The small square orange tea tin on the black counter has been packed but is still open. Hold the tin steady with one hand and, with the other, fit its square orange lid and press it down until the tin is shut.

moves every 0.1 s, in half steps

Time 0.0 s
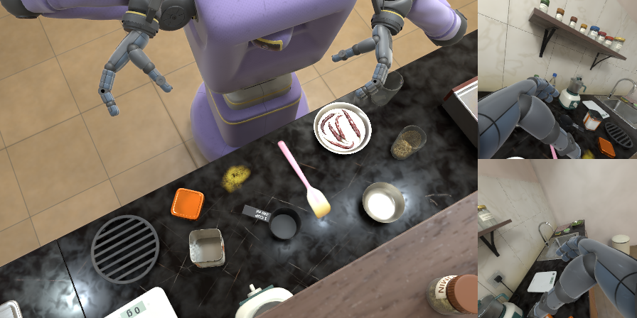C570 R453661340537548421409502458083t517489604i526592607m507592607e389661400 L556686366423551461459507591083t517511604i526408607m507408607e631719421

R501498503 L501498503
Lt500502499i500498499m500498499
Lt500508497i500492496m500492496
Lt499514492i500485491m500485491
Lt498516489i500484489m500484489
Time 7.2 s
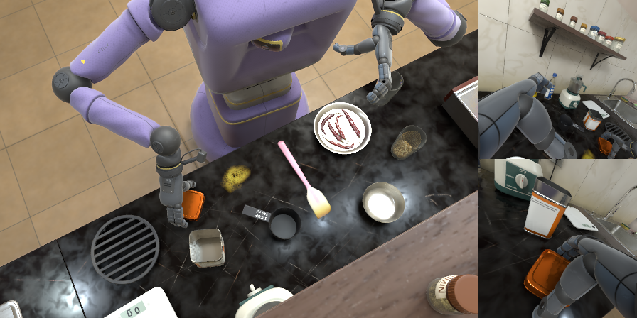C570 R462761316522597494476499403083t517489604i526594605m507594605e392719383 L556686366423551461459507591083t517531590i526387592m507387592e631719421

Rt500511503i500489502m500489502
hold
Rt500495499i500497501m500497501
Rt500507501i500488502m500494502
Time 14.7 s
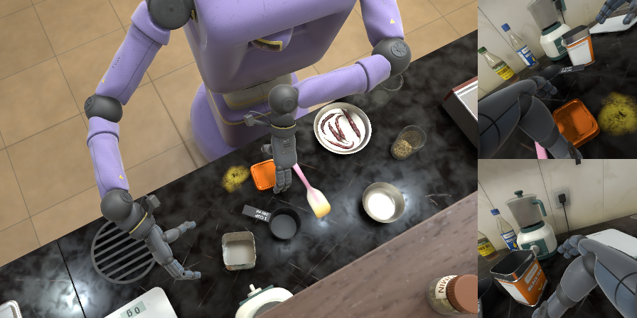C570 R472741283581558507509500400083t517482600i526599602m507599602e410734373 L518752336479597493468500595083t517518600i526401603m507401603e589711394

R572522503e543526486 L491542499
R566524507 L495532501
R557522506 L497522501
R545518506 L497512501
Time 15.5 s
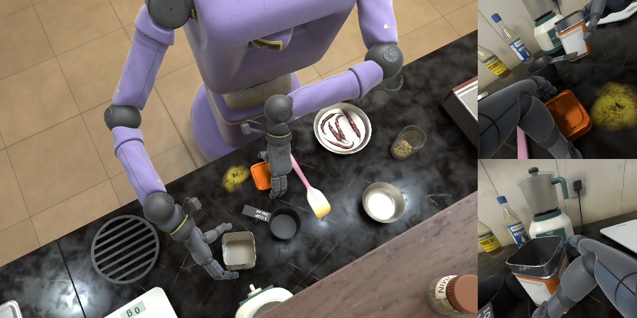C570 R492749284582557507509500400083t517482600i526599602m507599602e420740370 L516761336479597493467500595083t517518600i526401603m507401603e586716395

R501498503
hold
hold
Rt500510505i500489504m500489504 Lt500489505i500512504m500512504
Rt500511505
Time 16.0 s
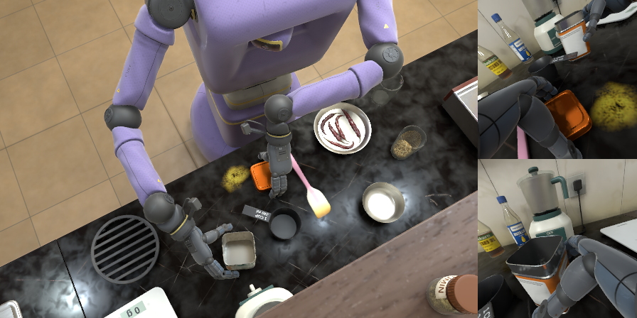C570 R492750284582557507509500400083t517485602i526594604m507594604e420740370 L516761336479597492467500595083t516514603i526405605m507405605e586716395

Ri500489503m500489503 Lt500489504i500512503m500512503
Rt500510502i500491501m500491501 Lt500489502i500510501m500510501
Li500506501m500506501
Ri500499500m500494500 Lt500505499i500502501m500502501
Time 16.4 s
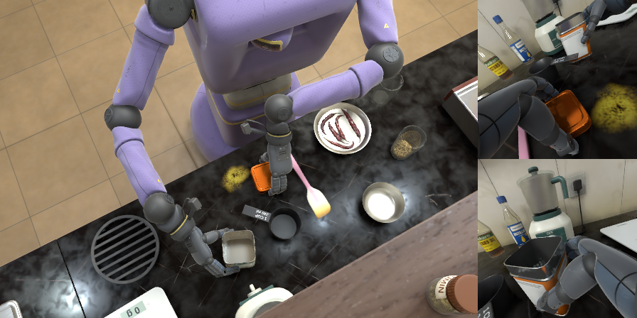C570 R491750284582557507509500400072t517497605i526584606m507584606e420740370 L516761335479597492467501595079t516506605i526411606m507411606e586715395

Rt500503500m500495500 Lt501491502i500513501m500507501
Rt500514502i500489501m500494501 Lt501472502i500525500m500514501
Rt501529500i500479499m500488500 Lt502457499i500533497m500518501
Rt502538497i500473497m500485500
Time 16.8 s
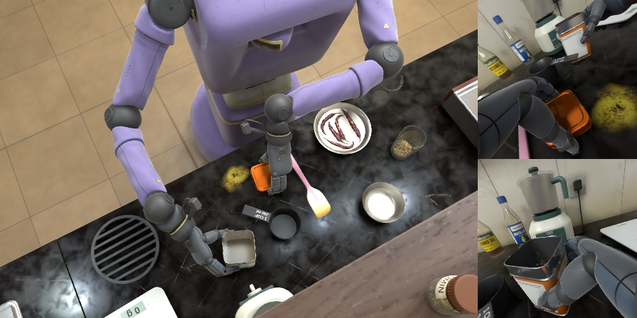C570 R491750284582557507509500400067t516499606i526582607m507582607e420740370 L516761336479597492468501595076t517505606i526413606m507413606e586715395

R501494503t502536497i500475497 L500500504t502456498i500536495m500521499
R501490503i500474497 L500496504
R494486510t503534497i500475497 L500482504
R483480520t504533497 L501462503502502501500
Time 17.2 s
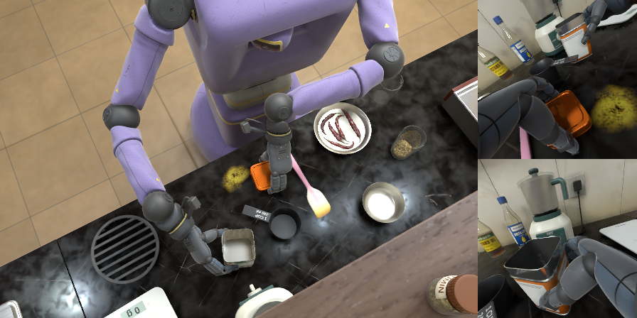C570 R490748285581558507509500400067t515500606i526582607m507582607e419740370 L516758336479597493468500595076t517505606i526414606m507414606e586715395

R468476534498498499500 L502440504500504500500
R453478549 L502424504500504500500e508444491
R447482562500496500500 L501410503500504500500e507434492
R454488570 L501404503500506500500e508428495
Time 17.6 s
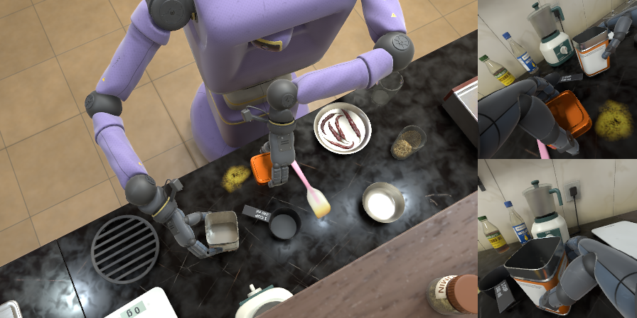C570 R480745296581557509511500401067t515500606i526582607m507582607e407737378 L516741336479597494471500596076t517505606i526414606m507414606e588704393

R465490579500496500500t505532498i500476498m500487500 L503404502500508500500e505424499
R479494586 L503406502500506500500e505424503
R496494589500496500500 L501416503500506500500e503432507
R512496589500496500500e465486547 L501436503500506500500e499446506
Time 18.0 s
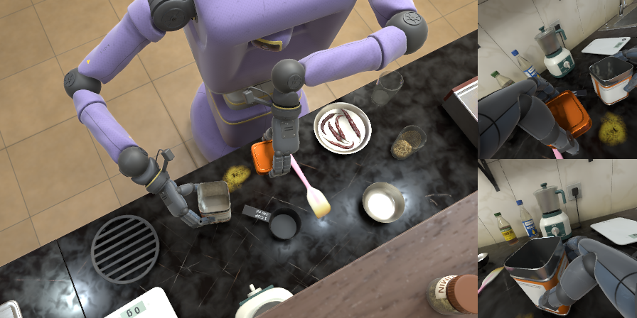C570 R477745315581558511513500401067t516500606i526582607m507582607e394732391 L516723336478598495476500597076t517505606i526414606m507414606e589687394

R528494582498496499500 L501460503500506500500e499460506
R546498576500496500500 L501482503e500476504
R559498565 L501496503499504502500e499488502
R570500555501496498500 L499502502499504502500e500500500
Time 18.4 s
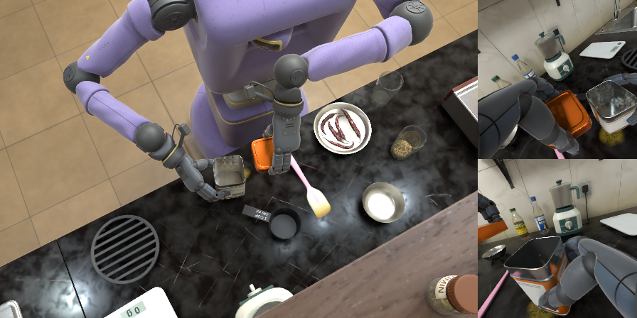C570 R487745330581558512515500401067t516500606i526582607m507582607e392733397 L516720336478597495479500598076t517505606i526414606m507414606e589680395

R572498543 L500504504500504500500
R574502532500496500500t506532498 L500510504500504500500
R573504522500496500500 L498514503500504500500
R565506515 L498518503
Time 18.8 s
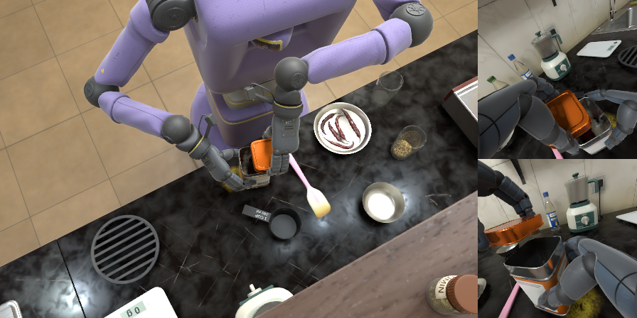C570 R503746336581557515518500402067t517500606i526582607m507582607e402744393 L515723336478597496482500598076t517505606i526414606m507414606e590682395

R548510512500498500500 L498520503
R530512508 L498520503
R516510505 L500518504
R505508503 L500512504
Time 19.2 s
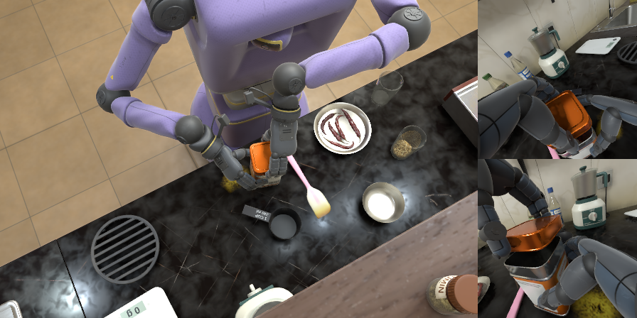C570 R509749337581557515518500402067t517499606i526582607m507582607e408750391 L515727336478597496482500598076t517505606i526414606m507414606e589684394

L501504503
hold
R501498503
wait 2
L501502505
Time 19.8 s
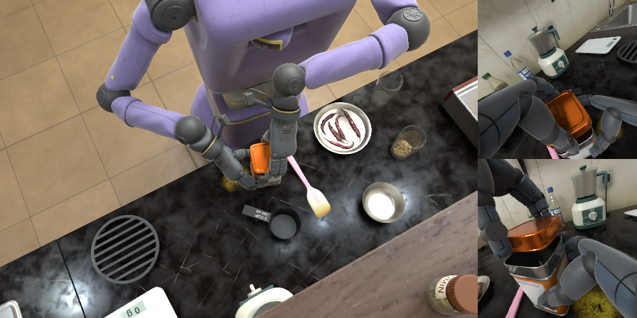C570 R509750337581557515518500402067t518499606i526582607m507582607e408750392 L515728336478597496482500598076t517505606i526414606m507414606e589685394

L502508508
L503512511497500501500
Rt503532498 L503514511
L502516508498500499500
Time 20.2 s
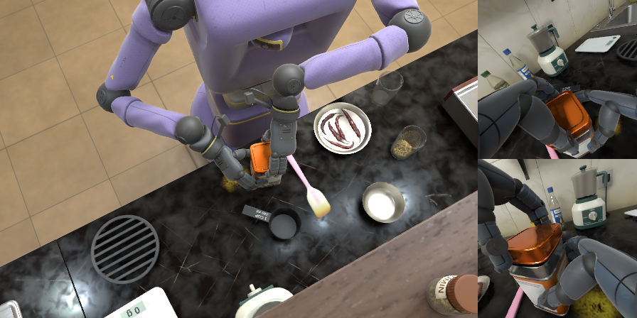C570 R509750337581557515518500402067t518499606i526582607m507582607e408750392 L515731338478597495482501598076t517505606i526414606m507414606e590686394

L501514505
L501510503
L502508501
hold
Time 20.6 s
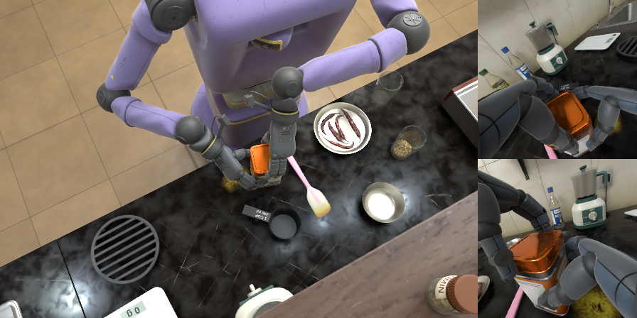C570 R509750337581557515518500402067t517499606i526582607m507582607e408750392 L515734338478597495482501598076t517505606i526414606m507414606e590688394

hold
hold
L501508503t501456499m500519500
L501518503
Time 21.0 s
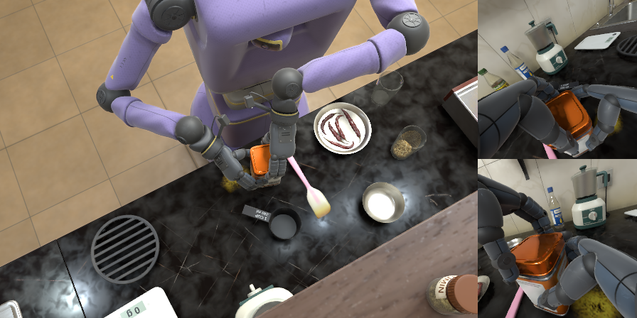C570 R509750337581557515518500402067t517499606i526582607m507582607e408750392 L515736338478597495482501598076t516506606i526414606m507414606e590688394

L502520504e499522497
L502522504e504532498
Rt502532498 L501526503e501536498
L501530503e497534498
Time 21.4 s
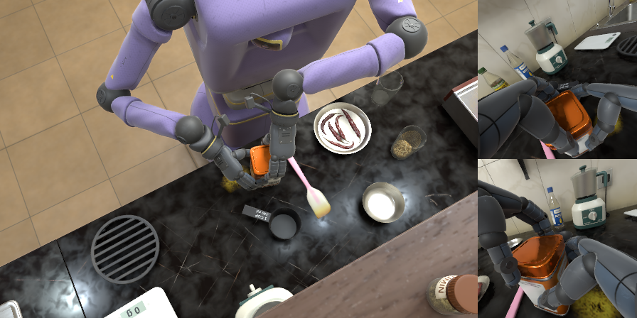C570 R509749337581557515518500402067t517500606i526582607m507582607e408750392 L515736338477597494482502598076t516507605i526415606m507415606e591692394

L502532504
hold
L501522505
L501514505
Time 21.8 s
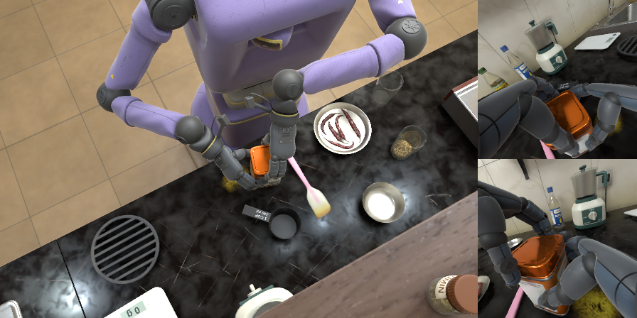C570 R509750337581557515518500402067t517500606i526582607m507582607e408750392 L515736338478597494482502598076t517507605i526415606m507415606e591693394

L500510504
L501504505
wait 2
L501502503
L501498503
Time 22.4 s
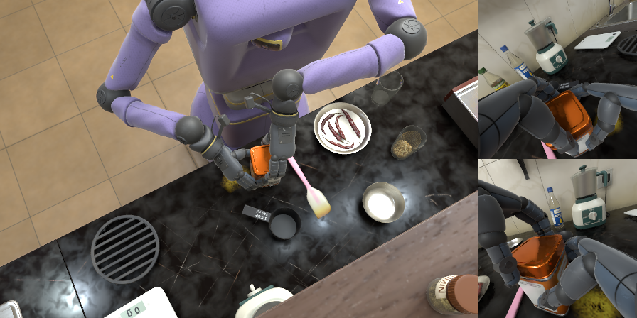C570 R509749337581557515518500402067t517499606i526582607m507582607e408750392 L515736338478597494482502598076t516507605i526415606m507415606e591693394

L501496503
hold
hold
L500494504
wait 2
L501496503t501466501i500526498m500515500
L501498503t500489502i500509500m500505500
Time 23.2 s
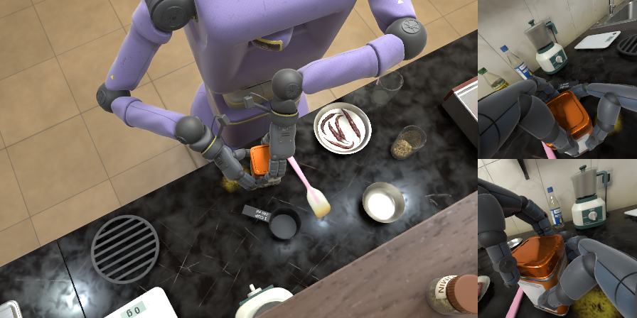C570 R509749337581557515518500402067t517499606i526582607m507582607e408750392 L515736338478597495482501598077t516507605i526414606m507414606e591692394

Lt500501500i500499500m500499500
Lt500503499i500497500m500497500
L502492504t500504498i500495500m500495500
L505482503t500512494i500487496m500487496
L510468503t501508495i500489496
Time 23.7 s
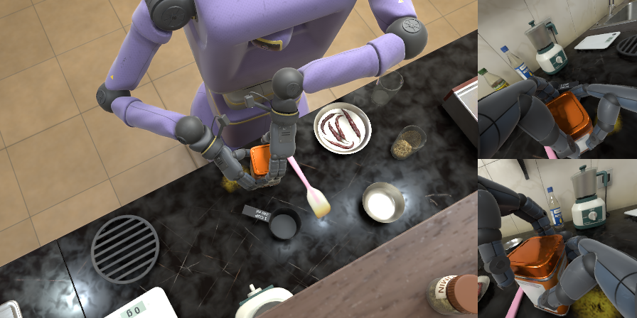C570 R509749337581557515518500402067t517499606i526582607m507582607e408750392 L515735338478597495482501598083t516512603i526408606m507408606e591692394

R501496503 L511454504t500505497i500493497m500493497
R499492502 L513442505t501500500i500499500m500499500
R495486501 L515432506
R476480497 L515436506
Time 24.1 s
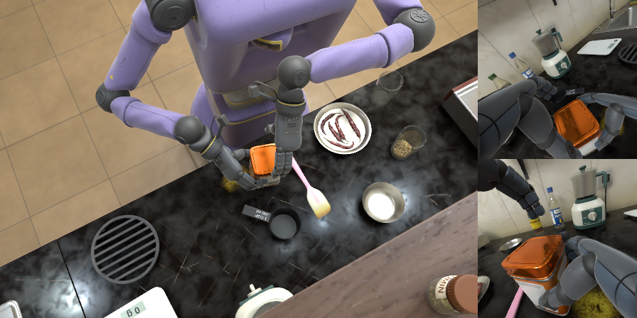C570 R508749337580557515518500402067t516499606i526582607m507582607e408749391 L518723338478597495482501598083t517517601i526401603m507401603e593685395

R456476495498502499500 L512448507
R434478489e448458518 L507464504
R420484483500504500500 L505476503
R417490472t504533497i500476497
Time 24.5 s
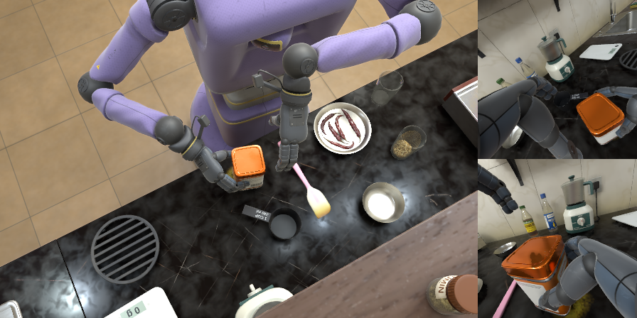C570 R495745334581557513516500401067t515499606i526582607m507582607e397740395 L519715339478597495482501598083t517517601i526402603m507402603e594681396

R424490460500504500500 L502494504
R431494448
R439496438500504500500
R456496430t505532498
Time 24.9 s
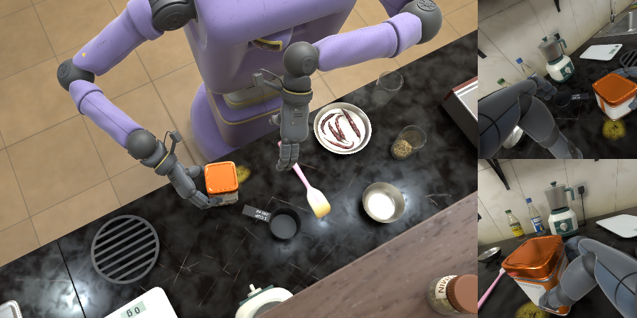C570 R479745322581557512514500401067t515500606i526582607m507582607e389728395 L520714339478597495482501598083t517517601i526402603m507402603e594681396

R474494422498504499500i500477497
R492494416
R504496414500504500500
R514498418
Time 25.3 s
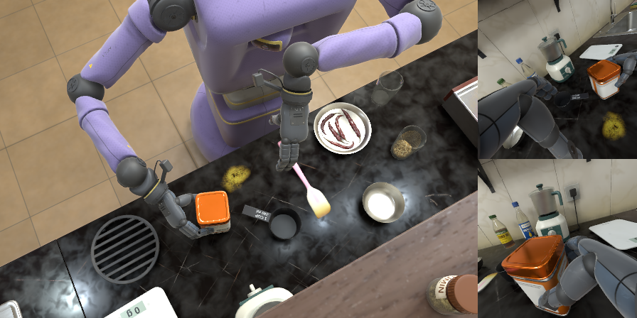C570 R476745303582557510512500401067t516499606i526582607m507582607e398733385 L520714339478597495482501598083t517517601i526402603m507402603e594681396

R522500424500504500500
R529502431t505531499i500478498m500488500
R529506443499504502500
R523510460
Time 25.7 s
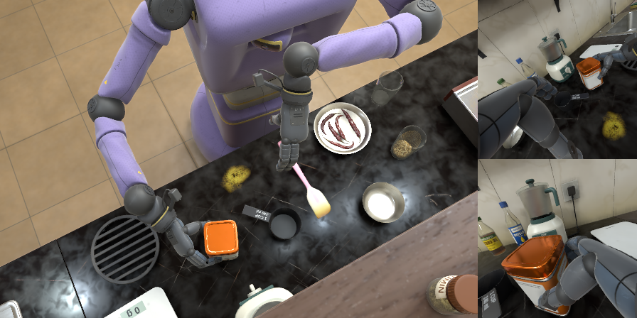C570 R482747287582557508510500400067t516499606i526582607m507582607e411736374 L520714339478597495482501598083t517517601i526402603m507402603e594681396

R512512479t505532498
R507510492t505534497i500476497m500487499
R503506499t505535497i500475497
hold
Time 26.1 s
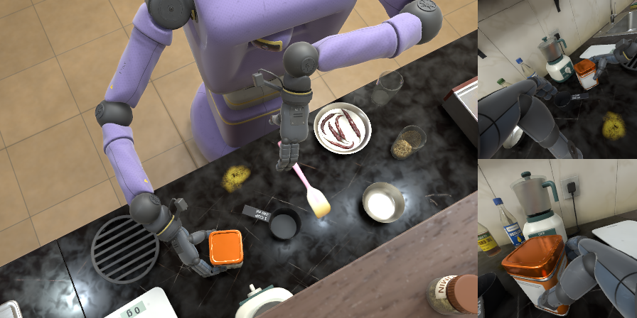C570 R484750284581558508509500400067t517499606i526582607m507582607e415738371 L520714339478597495482501598083t517517601i526402603m507402603e594681396

Rt504535497
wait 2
R500500504t502517501i500488500m500493500
Rt501500500i500499500m500499500
R501500503t500498500i500502500m500502500
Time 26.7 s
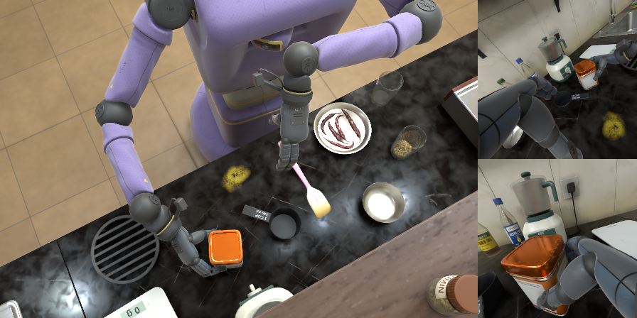C570 R484750284582557507509500400069t518497606i526582607m507582607e415738372 L520714339478597495482501598083t517517601i526402603m507402603e594681396

R501500503t500497500i500504500m500504500
R493494503t499492498i500511499m500511499
R483484501t499483493i500518495m500515496
R465474500t499487495i500513496
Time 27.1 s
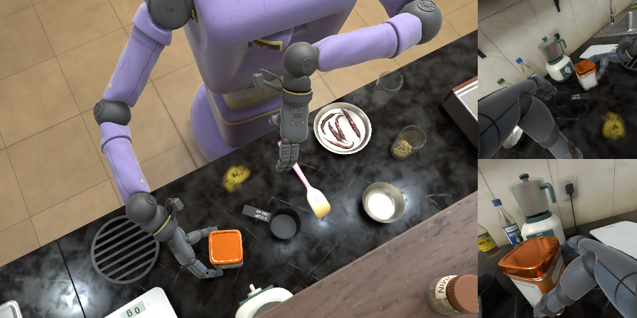C570 R481748284581558507509500400083t517486603i526595605m507595605e414737372 L520714339478597495482501598083t517517601i526402603m507402603e594681396

R453470500i500507497e489490503
R445470498
R447470499
R462476501
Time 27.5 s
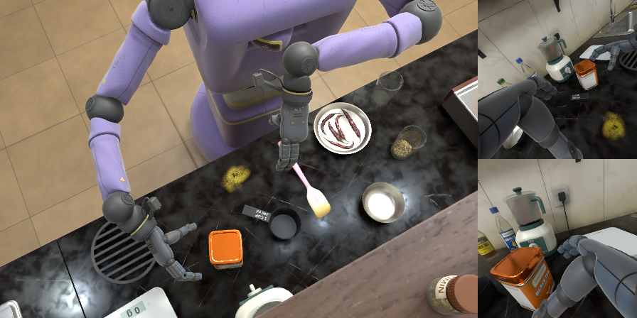C570 R469743283581558507509500400083t517482601i526599603m507599603e410734373 L520714339478597495482501598083t517517601i526402603m507402603e594681396

R478484501
R490492501
hold
hold
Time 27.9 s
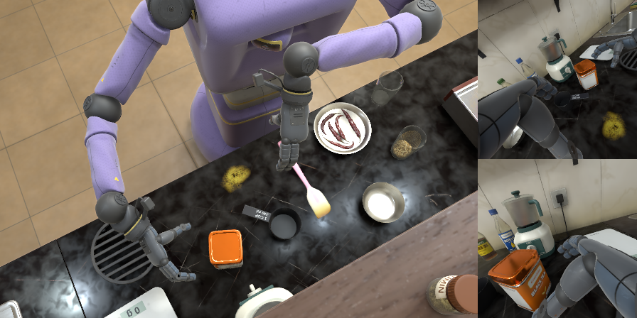C570 R467742283581558507509500400083t517482601i526599603m507599603e408733373 L520714339478597495482501598083t517517601i526402603m507402603e594681396

hold
hold
hold
hold
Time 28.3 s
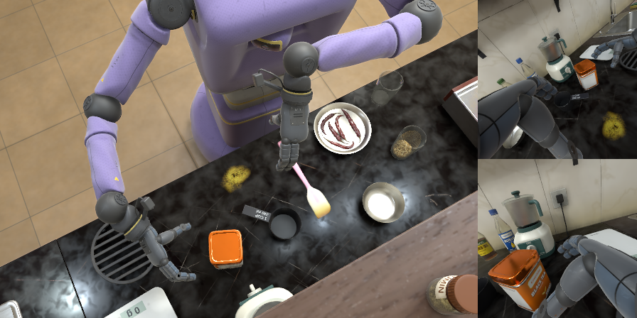C570 R467742283581558507509500400083t517482601i526599603m507599603e408733373 L520714339478597495482501598083t517517601i526402603m507402603e594681396

hold
hold
hold
hold
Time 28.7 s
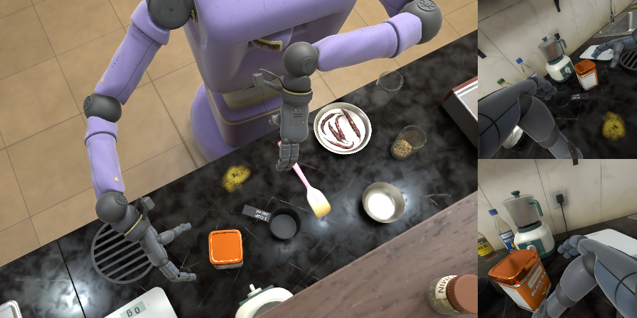C570 R467742283581558507509500400083t517482601i526599603m507599603e408733373 L520714339478597495482501598083t517517601i526402603m507402603e594681396

done
